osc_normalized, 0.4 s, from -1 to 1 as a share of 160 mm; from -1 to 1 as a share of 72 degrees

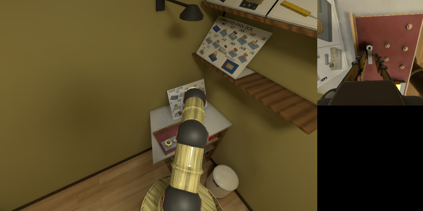R 351 -650 55, 0 0 -100, -92 40 0, 28. Base. Camera 28 119 1085, 45 -54 -71, -77 -64 0

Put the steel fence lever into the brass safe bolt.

[0.000, 0.000, 0.000, 0.000, 0.000, 0.000, 1.00, 0.000, 0.000, 0.000]
